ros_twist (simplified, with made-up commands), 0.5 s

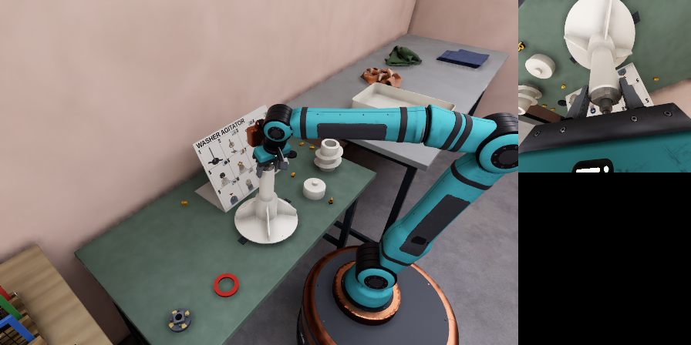R 476 106 250, 24 -11 -96, 41 91 0, 52. Base. Camera 28 799 921, 44 -63 -64, -82 -57 0

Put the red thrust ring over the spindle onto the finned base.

twist: {linear: {x: -0.001, y: 0.001, z: 0.022}, angular: {x: 0.00, y: 0.00, z: 0.00}}
gripper: {position: 0.075}
cmd_vel: {linear: {x: 0.000, y: 0.000}, angular: {z: 0.000}}
